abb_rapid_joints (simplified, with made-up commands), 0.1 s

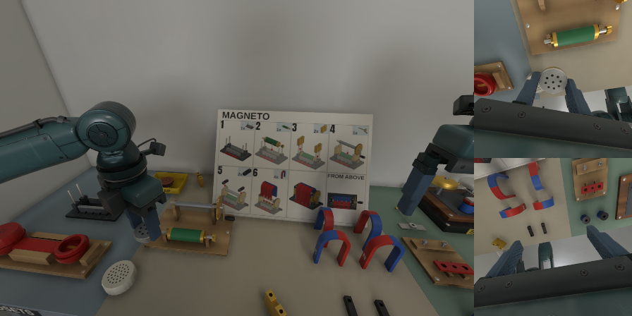R joints 132 62 -104 113 -63 104 -128, 366 -276 1031, 0 0 -100, 0 -100 0, 110. L joints 92 59 -75 124 101 -102 44, 361 221 930, 1 -1 -100, -39 -92 1, 45. Torso joints 278. Base. Camera 119 11 1233, 87 10 -49, 12 -99 0
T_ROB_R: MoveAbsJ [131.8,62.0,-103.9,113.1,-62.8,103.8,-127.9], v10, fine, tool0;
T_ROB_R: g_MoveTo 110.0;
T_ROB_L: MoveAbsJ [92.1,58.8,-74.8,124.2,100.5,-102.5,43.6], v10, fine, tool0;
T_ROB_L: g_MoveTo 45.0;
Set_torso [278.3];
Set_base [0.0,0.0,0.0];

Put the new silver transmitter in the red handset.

T_ROB_R: MoveAbsJ [131.8,62.0,-103.9,113.2,-62.9,103.7,-127.9], v10, fine, tool0;
T_ROB_L: MoveAbsJ [93.0,68.1,-75.9,124.2,100.3,-102.9,40.4], v400, fine, tool0;
T_ROB_L: g_MoveTo 35.1;
Set_base [-0.2,0.1,0.0];
